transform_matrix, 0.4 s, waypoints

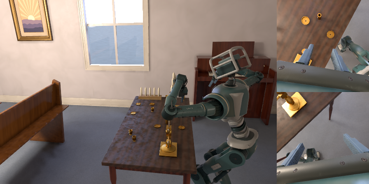R 308 -397 281, 41 0 -91, 1 -100 0, 110. L 343 178 290, 23 -23 -94, -71 -70 0, 51. Base. Camera -429 1533 930, 61 -71 -34, -76 -64 -3
right matrix: 0.910 0.006 0.414 0.308 0.007 -1.000 0.000 -0.397 0.414 0.003 -0.910 0.281; gripper: 0.110
left matrix: 0.665 -0.710 0.231 0.343 -0.671 -0.704 -0.233 0.178 0.328 -0.001 -0.945 0.290; gripper: 0.051
base: 0.000 0.000 0.000

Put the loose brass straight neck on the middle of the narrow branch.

right matrix: 0.910 0.007 0.415 0.308 0.007 -1.000 0.001 -0.397 0.414 0.002 -0.910 0.281
left matrix: 0.777 -0.521 0.353 0.347 -0.478 -0.853 -0.208 0.061 0.410 -0.007 -0.912 0.261
